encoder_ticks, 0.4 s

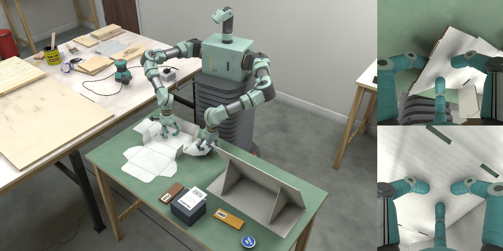R joints 102 18 -125 87 -96 66 46, 556 -93 3, 8 5 -100, -100 3 -8, 36, tips 0 -26 132, 22 13 131, -23 13 133. L joints 99 31 -114 80 -93 78 -11, 575 172 34, 0 -17 -98, 85 -52 9, 36, tips 0 27 133, 22 -13 132, -23 -13 133. Torso joints 282. Base. Camera 1721 837 1236, -65 -44 -62, -53 85 -4
3213,2254,631,3034,961,2799,2571,36,0,-26,132,22,13,131,-23,13,133,3171,2402,755,2955,990,2932,1919,36,0,27,133,22,-13,132,-23,-13,133,282,0,0,2048

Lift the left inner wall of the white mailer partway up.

3190,2256,626,3040,946,2772,2596,54,0,-26,133,33,27,142,-31,18,138,3198,2383,774,2958,1007,2957,1931,35,0,26,133,20,-11,131,-23,-13,133,282,0,0,2048
